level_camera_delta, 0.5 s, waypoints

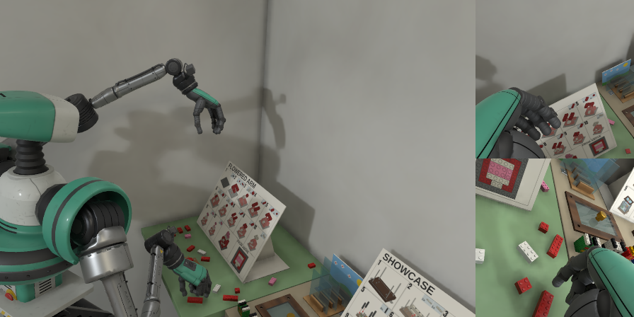R -104 846 933, 0 100 1, 100 0 -6, 34, tips 15 13 124, 15 80 126, 6 43 74, -10 40 66, -22 40 59. L -79 379 1147, 5 94 -35, -91 -10 -40, 45, tips 15 -17 124, 21 -77 125, 4 -77 125, -13 -77 122, -28 -80 109. Base. Camera 878, 1 38 92, 100 -3 0

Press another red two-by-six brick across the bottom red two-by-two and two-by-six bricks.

R500520500500500500500t500500500i500500500m500500500r500500500l500500500 L500500500500500500501t500500500i500500500m500500500l500500500 B500500500
